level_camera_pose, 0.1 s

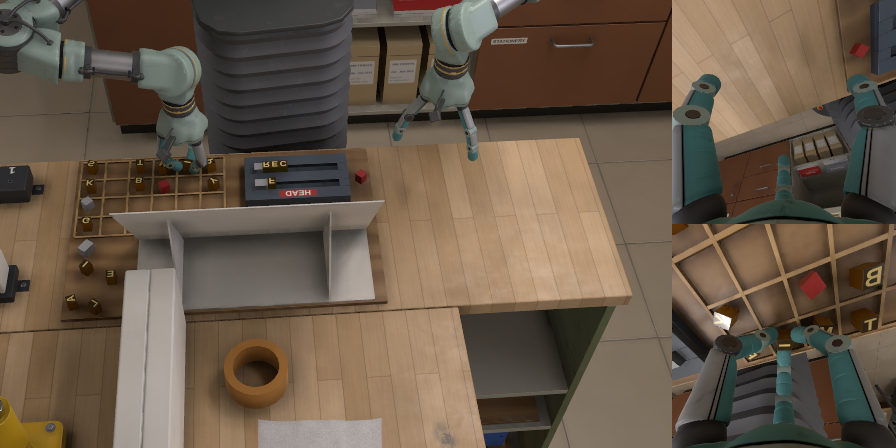R -256 1331 1197, 0 100 0, -71 0 71, 18, tips 0 -17 147, 15 9 147, -14 8 147. L 225 1224 1195, 0 100 0, -98 0 -19, 142, tips 0 82 147, 71 -41 147, -71 -41 147. Base. Camera 2214, 2 78 62, 100 -2 0
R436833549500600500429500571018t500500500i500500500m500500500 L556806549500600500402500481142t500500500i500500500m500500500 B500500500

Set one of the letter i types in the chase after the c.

R436830549500600500429500571002t500505499i494497498m503498498
